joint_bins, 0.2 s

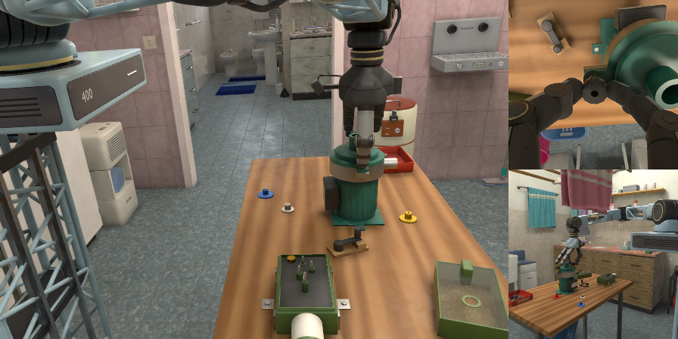R joints 43 85 80 115 -89 79 -9, 640 108 187, 0 0 -100, 16 99 0, 21, tips 0 -22 177, 30 126 155, 0 23 179, -30 126 156. Torso joints 675. Base. Camera 486 -658 488, -8 92 -39, 100 6 -7

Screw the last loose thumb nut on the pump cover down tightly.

128 129 128 128 127 128 154 10 128 128 128 128 128 128 128 128 128 128 128 128 131 128 128 128
